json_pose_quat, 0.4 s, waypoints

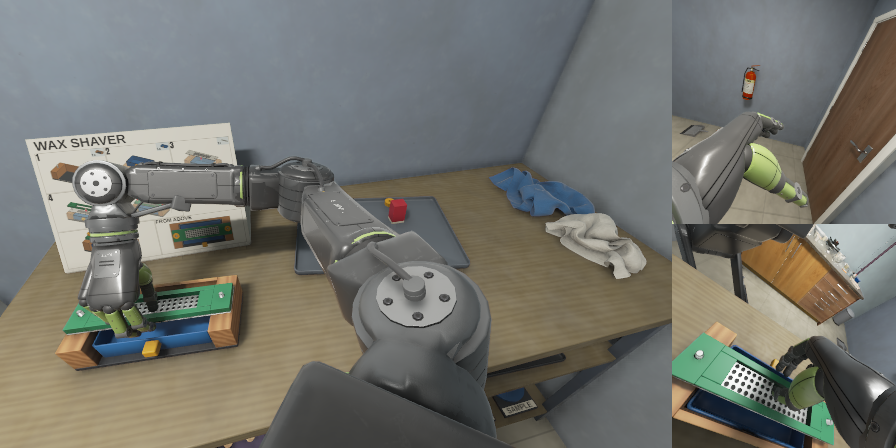R 458 -211 85, 4 -3 -100, -50 87 -5, 22, tips 15 29 125, 24 65 126, 6 65 126, -10 41 64, -22 39 59. L 462 259 493, 78 -35 -52, -51 -84 -20, 96, tips 15 12 123, 21 -106 124, 4 -106 125, -13 -107 122, -28 -104 102. Base. Head -67 40. Camera 56 -78 520, 30 -71 -64, -92 -40 0
{"right": {"position": [0.458, -0.211, 0.085], "rotation": [0.014, -0.259, 0.966, -0.021], "gripper": 0.022, "thumb": [0.015, 0.029, 0.125], "index": [0.024, 0.065, 0.126], "middle": [0.006, 0.065, 0.126], "ring": [-0.010, 0.041, 0.064], "little": [-0.022, 0.039, 0.059]}, "left": {"position": [0.462, 0.259, 0.493], "rotation": [0.046, 0.827, -0.279, 0.486], "gripper": 0.096, "thumb": [0.015, 0.012, 0.123], "index": [0.021, -0.106, 0.124], "middle": [0.004, -0.106, 0.125], "ring": [-0.013, -0.107, 0.122], "little": [-0.028, -0.104, 0.102]}, "base": [0.000, 0.000, 0.000], "head": [-1.164, 0.694]}

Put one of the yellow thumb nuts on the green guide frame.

{"right": {"position": [0.458, -0.210, 0.095], "rotation": [0.008, -0.259, 0.966, -0.023], "ring": [-0.010, 0.041, 0.066], "little": [-0.022, 0.039, 0.060]}, "left": {"rotation": [0.046, 0.827, -0.278, 0.487]}, "base": [0.000, 0.000, 0.001], "head": [-1.159, 0.694]}
